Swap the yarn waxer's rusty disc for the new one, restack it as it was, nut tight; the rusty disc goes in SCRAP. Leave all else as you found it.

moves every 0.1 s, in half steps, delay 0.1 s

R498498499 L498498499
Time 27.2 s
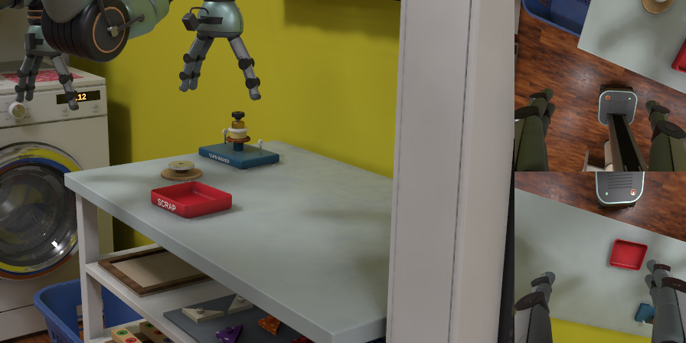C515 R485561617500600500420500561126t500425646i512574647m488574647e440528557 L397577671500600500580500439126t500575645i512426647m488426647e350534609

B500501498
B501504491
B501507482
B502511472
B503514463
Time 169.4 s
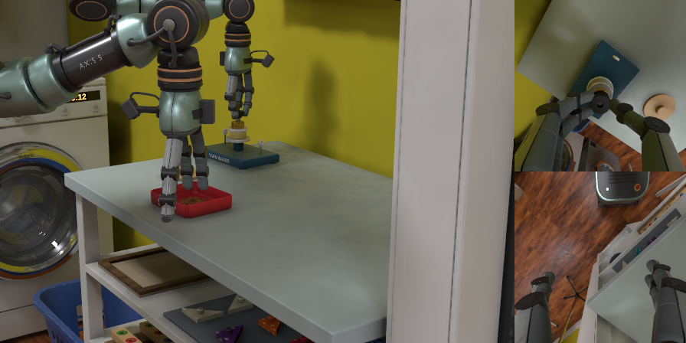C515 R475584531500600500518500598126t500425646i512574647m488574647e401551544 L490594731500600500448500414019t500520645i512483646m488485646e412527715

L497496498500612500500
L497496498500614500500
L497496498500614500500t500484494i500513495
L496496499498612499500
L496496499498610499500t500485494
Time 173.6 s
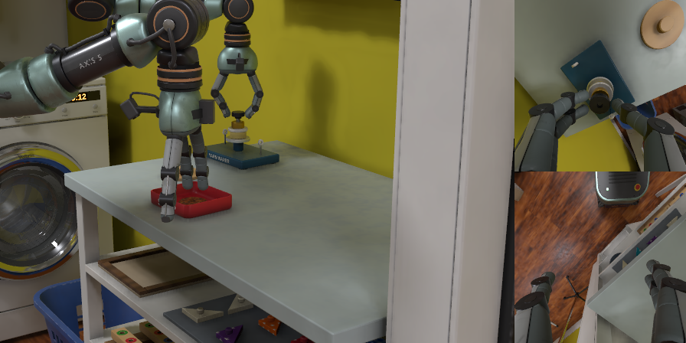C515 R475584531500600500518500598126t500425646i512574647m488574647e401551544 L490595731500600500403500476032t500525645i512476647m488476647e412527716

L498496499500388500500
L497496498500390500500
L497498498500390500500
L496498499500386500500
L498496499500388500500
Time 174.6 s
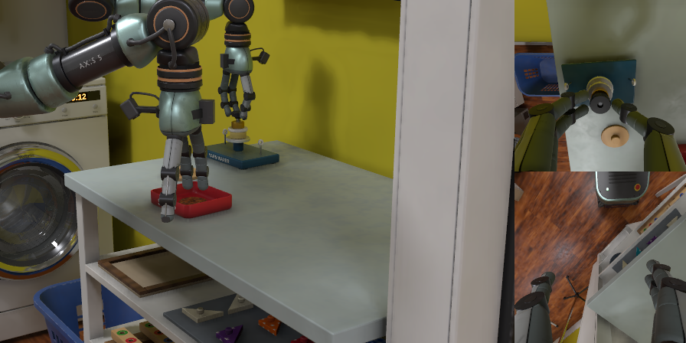C515 R475584531500600500518500598126t500425646i512574647m488574647e401551544 L490595731499600500569500427032t500525645i512476647m488476647e413527715

L497496498500388500500
L497496498501394498500
L496496499501434498500
L496498499500478500500
hold
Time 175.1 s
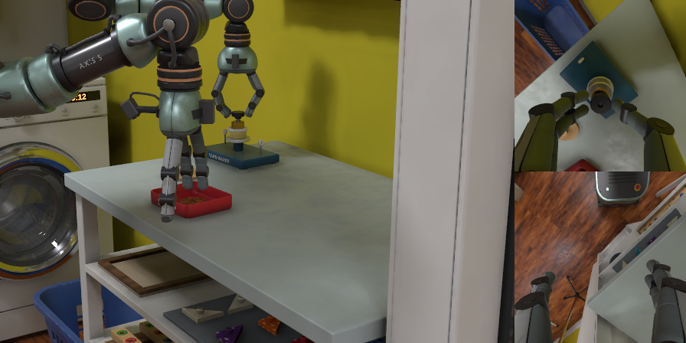C515 R475584531500600500518500598126t500425646i512574647m488574647e401551544 L490595731500600500600500490032t500525645i512476647m488476647e412527716

hold
Lt500496500i500504500m500504500
L498496499i500505500m500505500
L498496499500502500500t500496500i500505500
Lt500501500i500505500m500505500
L497498498500502500500t500501500i500505500m500505500
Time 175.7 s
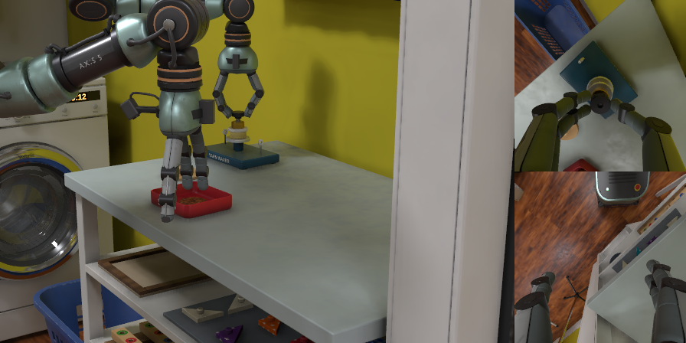C515 R475584531500600500518500598126t500425646i512574647m488574647e401551544 L491595731500600500599500489025t500522645i512480647m488480647e413527715

Li500505500m500505500
Li500505500m500500499
Li500501500m500501500
L498496499500502500500t500491497i500506498m500507498
L498496499500510500500t500483494i500511495m500513496
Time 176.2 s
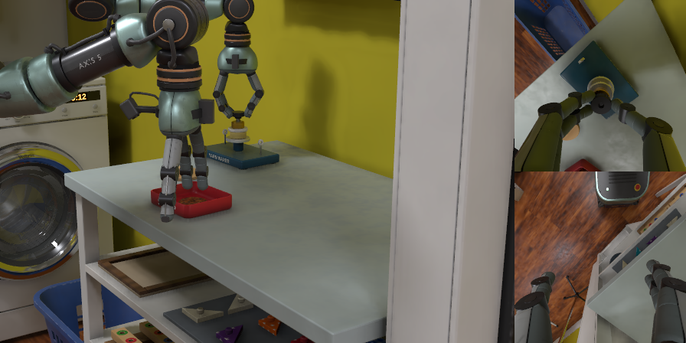C515 R475584531500600500518500598126t500425646i512574647m488574647e401551544 L490595731499600500599501488022t500523645i512485647m488483647e413527715

L498496499501548498500t500485495i500510496m500511496
L497496498501588498500t500484494i500512495m500512495
L497496498500608500500m500513495
L497496498500612500500
L497496498500610500500
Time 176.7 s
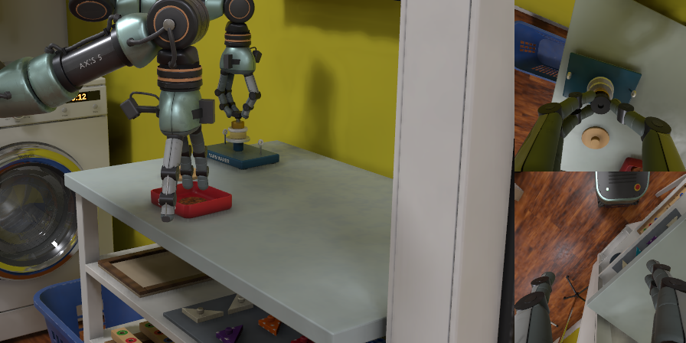C515 R475584531500600500518500598126t500425646i512574647m488574647e401551544 L490595731499600500564500423019t500521645i512486646m488484646e413527715

L497496498500610500500
L497496498500614500500
L497496498498614499500t500484494m500513495
L497496498498612499500t500482492i500514494m500515494
L495496497500610500500t500484494i500512495m500513495
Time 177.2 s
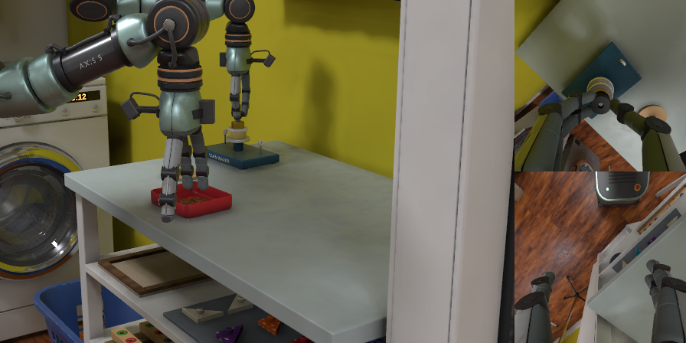C515 R475584531500600500518500598126t500425646i512574647m488574647e401551544 L491595731500600500466500406019t500521645i512486646m488484646e413527715

L495496497501612498500t500485495i500511496
L496496499500610500500t500484494i500512495
L496496499500610500500t500482493i500514494m500515494
L496496499500612500500t500480491i500516493m500517493
L496496499500612500500t500479491m500518493
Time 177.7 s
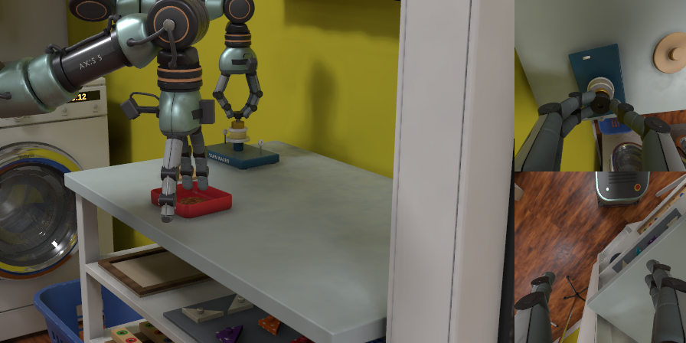C515 R475584531500600500518500598126t500425646i512574647m488574647e401551544 L491595731500600500402500482018t500521645i512486646m488484646e412527715

L496496499500610500500
L496496499500612500500
L496496499500612500500
L496496499500614500500
L497496500501612498500
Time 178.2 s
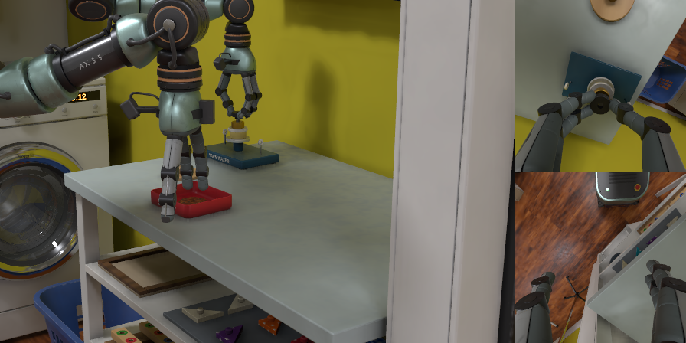C515 R475584531500600500518500598126t500425646i512574647m488574647e401551544 L490595731500600500442500582018t500520645i512486646m488484646e412527715

L497496500501612498500t500485494i500512495m500514494
L497496500500610500500t500484494i500513495m500515494
L497496500500610500500t500482493i500515494m500517493
L497496500500612500500t500479491i500516493m500519492
L498496499501612498500
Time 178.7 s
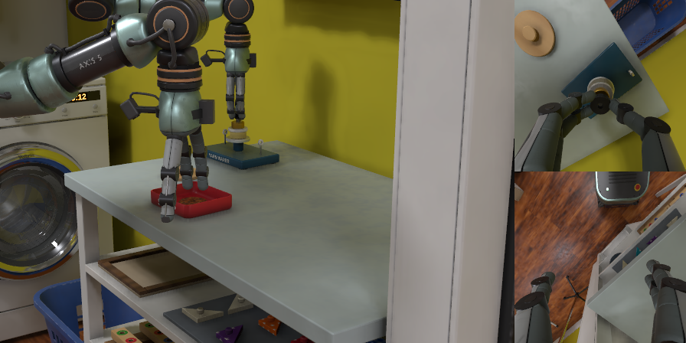C515 R475584531500600500518500598126t500425646i512574647m488574647e401551544 L490595731500600499541501591018t500520645i512486646m488484646e412527715

L498496499501612498500t500480491
L498496499501610498500t500482493i500514494m500517493
L498496499500604500500t500487495i500511496m500514495
L498496499500568500500
Lt500486495
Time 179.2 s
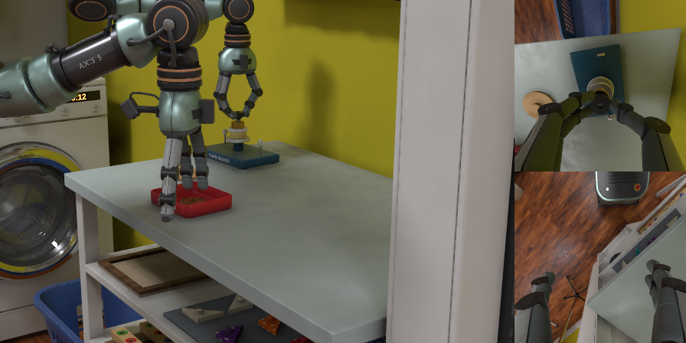C515 R475584531500600500518500598126t500425646i512574647m488574647e401551544 L490595731500600499594501533019t500521645i512486646m488484646e413527715

L497496498501504498500
hold
hold
L498496499500498500500t500489496i500508497m500510496
Lt500496499i500503499m500504499
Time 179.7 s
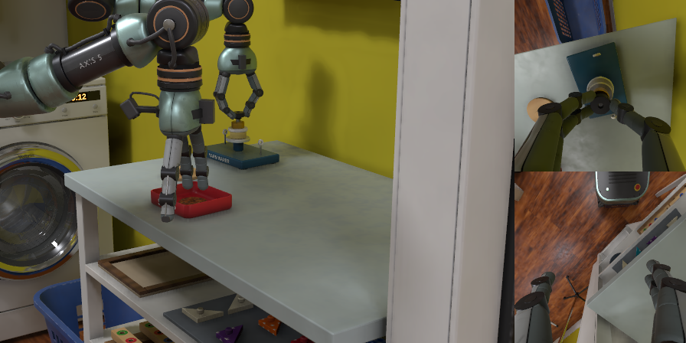C515 R475584531500600500518500598126t500425646i512574647m488574647e401551544 L490595731500600500594500533019t500521645i512486646m488484646e412527716

L498496499500498500500t500501500i500499500m500499500
L498496499500490500500t500502500i500498500m500498500
L497496498500456500500t500503500i500497500m500497500
L497498498500420500500t500504500i500496500m500497500
L497498498500402500500t500502500
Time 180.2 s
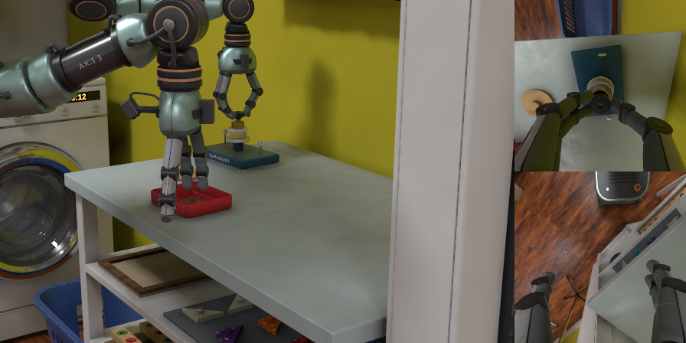C515 R475584531500600500518500598126t500425646i512574647m488574647e401551544 L490595731500600499573500568027t500525645i512481647m488480647e412527716

L497498498500400500500t500499500
L497496498500400500500t500499500i500496500m500497500
L498496499500400500500i500496500m500497500
L498496499500400500500t500501500
L497498498500398500500i500498500
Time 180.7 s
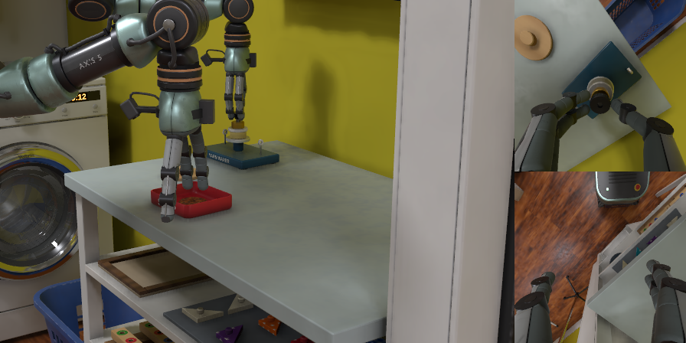C515 R475584531500600500518500598126t500425646i512574647m488574647e401551544 L491595731500600500498500600030t500524645i512477647m488477647e412527716

L497498498500398500500
L497496498500400500500
L497496498500400500500
L497498498500400500500
L498498499500400500500
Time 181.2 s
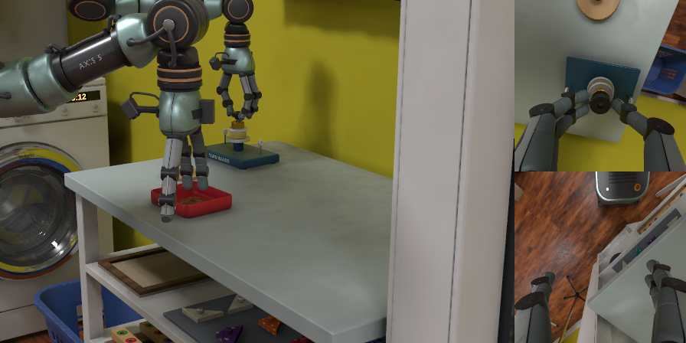C515 R475584531500600500518500598126t500425646i512574647m488574647e401551544 L490595730500600500413500548032t500525645i512476647m488476647e412527716

L498496499500400500500
L497496498500402500500
L497496498500408500500
L497498498500442500500
hold
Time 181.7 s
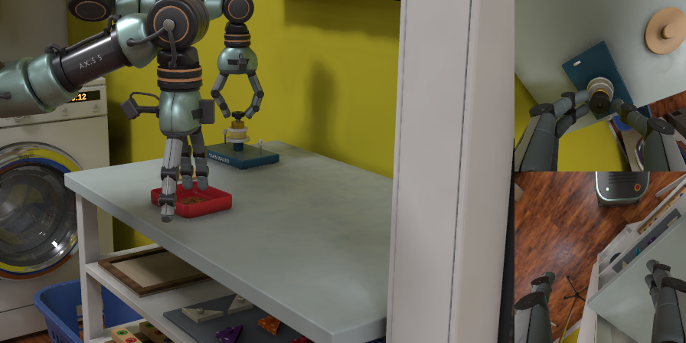C515 R475584531500600500518500598126t500425646i512574647m488574647e401551544 L490595730500600500402500478032t500525645i512476647m488476647e412527715

hold
L498496499500500500500
hold
Lt500496500i500504500m500505500
Li500505500m500506500
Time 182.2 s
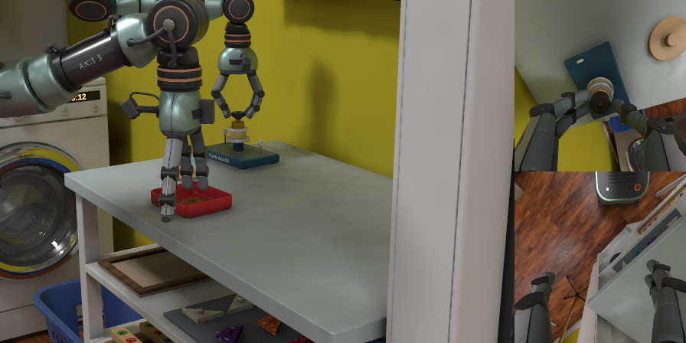C515 R475584531500600500518500598126t500425646i512574647m488574647e401551544 L491595730500600500402500478028t500523645i512478647m488478647e412528715

Lt500496500i500505500
L496496499500502500500t500501500i500505500m500506500
Lt500501500i500505500m500506500
Li500505500m500501499
L497498498500502500500t500495499i500504499m500506498
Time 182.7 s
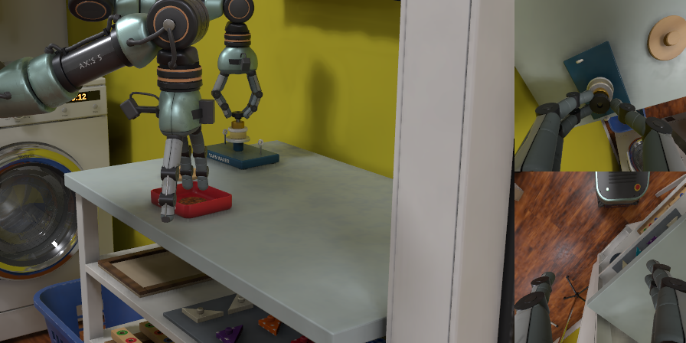C515 R475584531500600500518500598126t500425646i512574647m488574647e401551544 L491595731500600500402500479023t500523645i512483647m488483647e412527715

L496498499t500482494i500513495m500515494
Lt500476490i500518492m500520492
hold
L496496499501508498500t500477490i500518492m500520492
L496496499501540498500t500478490
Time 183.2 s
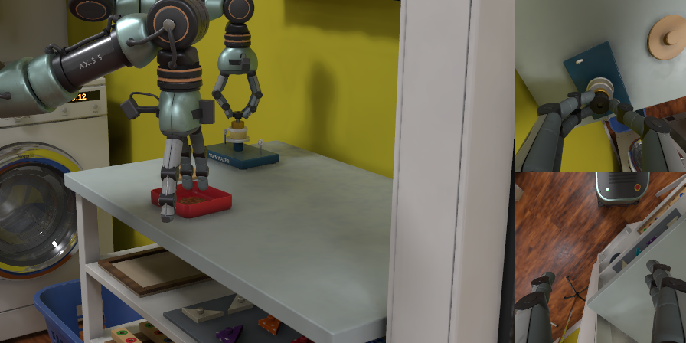C515 R475584531500600500518500598126t500425646i512574647m488574647e401551544 L490595731500600500402500482019t500520645i512485646m488484647e412527716

L496496499500572500500
L497496500500588500500t500475488i500521491m500523490
L497496500500592500500t500472486i500523489m500525488
L496496499500590500500t500469484i500525488m500527487
L496496499500592500500t500472486i500523489m500525488
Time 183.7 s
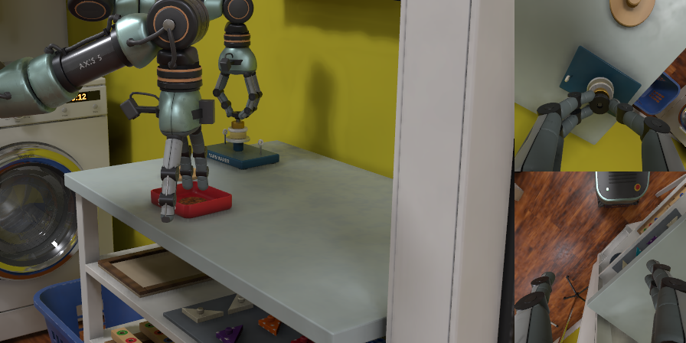C515 R475584531500600500518500598126t500425646i512574647m488574647e401551544 L490595731500600499422500562018t500519645i512485646m488484647e412527716

L497496500500592500500t500470484i500525488m500528487
L497496500501590498500
L497496500501590498500
L497496500500588500500
L498496499502582501500
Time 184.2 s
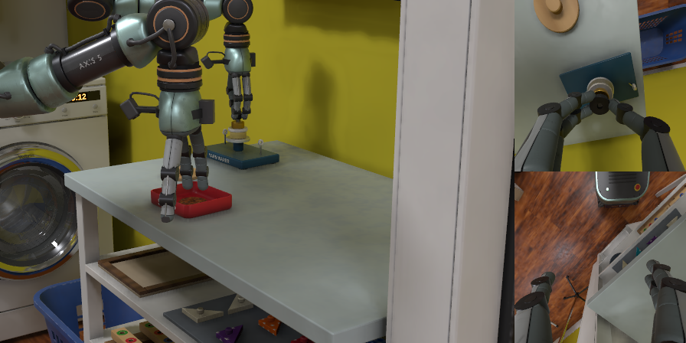C515 R475584531500600500518500598126t500425646i512574647m488574647e401551544 L490595731500600499493501600018t500519644i512485646m488484647e412527716

L498496499503570500500
L497496498501558498500
L496496499500544500500
L493496500500524500500m500523488
hold
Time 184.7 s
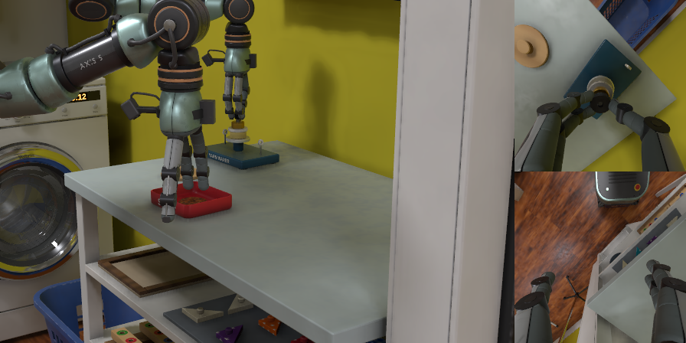C515 R476584531500600500518500598126t500425646i512574647m488574647e401551544 L491595730500600500531500595017t500519644i512484646m488487646e412527716

hold
L494496501502540501500
L494496501502572501500
L493496500500556500500
hold
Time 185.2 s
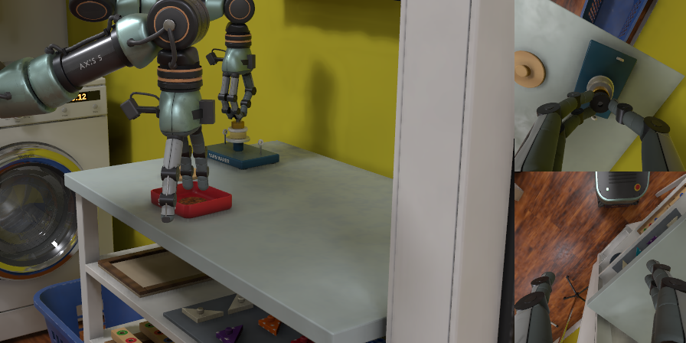C515 R476584531500600500518500598126t500425646i512574647m488574647e401551544 L491595730500600499561500579016t500519644i512484646m488488646e412527715

hold
Li500527487m500521490
Lt500477489i500521491m500516493
Lt500492497i500507498m500506498
Lt500501500i500499500m500499500
Lt500502500i500498500m500498500
L492492501t500503500i500497500m500497500
L493474503t500503500i500497500m500496500
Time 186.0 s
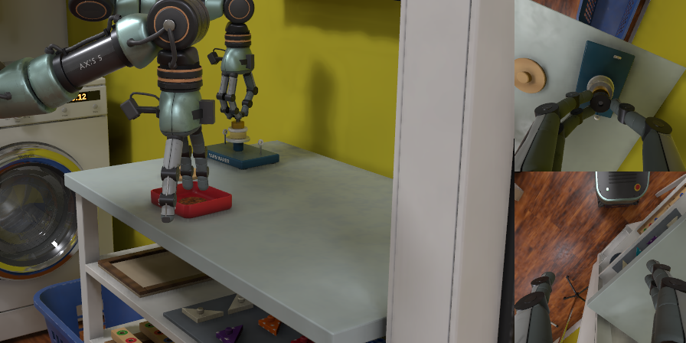C515 R475584531500600500518500598126t500425646i512574647m488574647e401551544 L491595730500600499562500578022t500523645i512481647m488485647e412527716

L494454501t500513500i500487500m500483499
L494440491t500521501i500480500m500472499
L493438478500500500500t500517501i500481500m500477500
L490446462t500508500m500487500
L486454444t500502500m500497500
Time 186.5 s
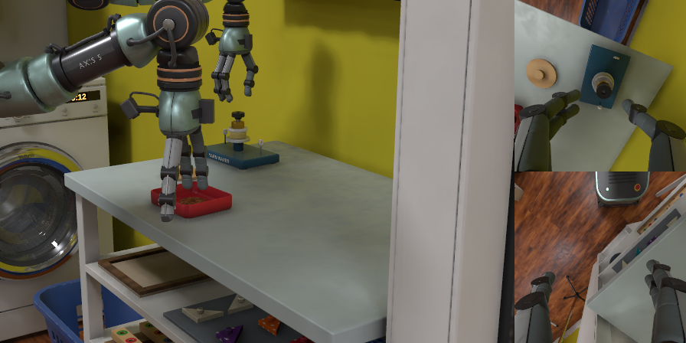C515 R475584531500600500518500598126t500425646i512574647m488574647e401551544 L489581727500600500563500578065t500542646i512461647m488459646e409521721

L483456427
L481456419
L481454416
L482458421
L487470442
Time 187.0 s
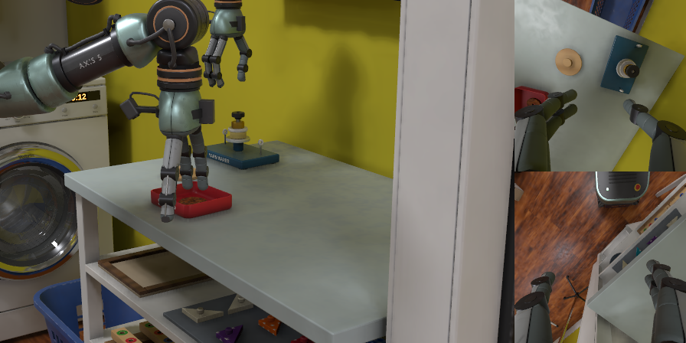C515 R475584531500600500518500598126t500425646i512574647m488574647e401551544 L485570706500600500563500578066t500542646i512459647m488459646e408520723

L491480464
L495490482
L496496495
hold
hold
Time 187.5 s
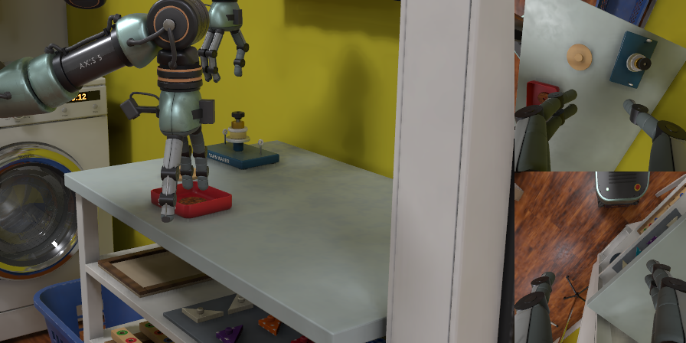C515 R475584531500600500518500598126t500425646i512574647m488574647e401551544 L485568701500600500562500578066t500542646i512459647m488459646e408522722

hold
hold
hold
hold
hold
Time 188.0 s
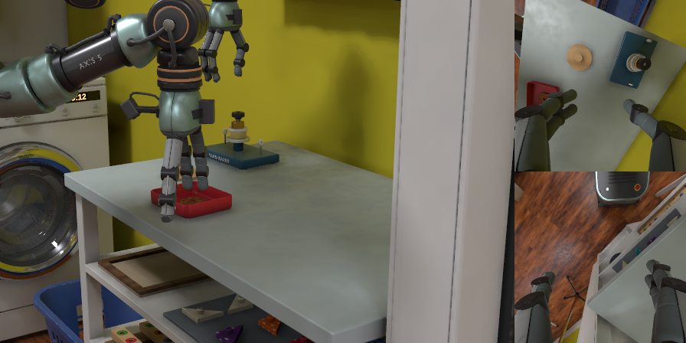C515 R475584531500600500518500598126t500425646i512574647m488574647e401551544 L484568701500600500563500578066t500542646i512459647m488459646e408522722

hold
hold
hold
hold
hold
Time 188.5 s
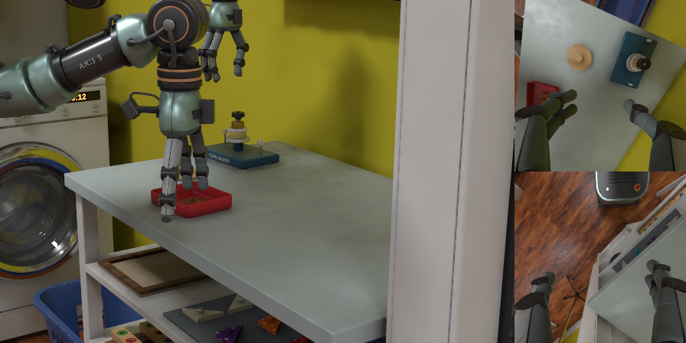C515 R475584531500600500518500598126t500425646i512574647m488574647e401551544 L484568701500600500563500578066t500542646i512459647m488459646e408522722

done
